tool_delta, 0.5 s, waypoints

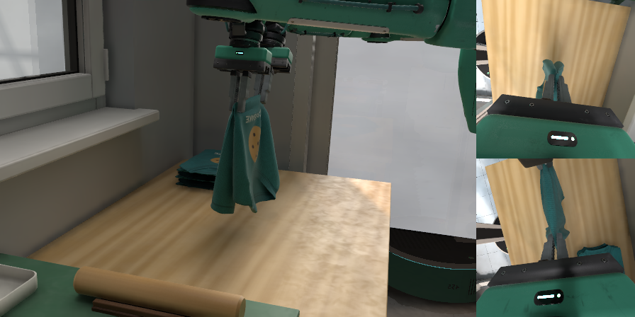R 59 173 1199, -14 90 -40, -94 1 35, 6. L 4 172 1059, -9 97 -23, -94 0 35, 8. Base. Camera 1219, 1 26 97, 100 -4 0

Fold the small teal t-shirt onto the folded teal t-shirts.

R488508488488502523494 L483541491493503526498 B500500500
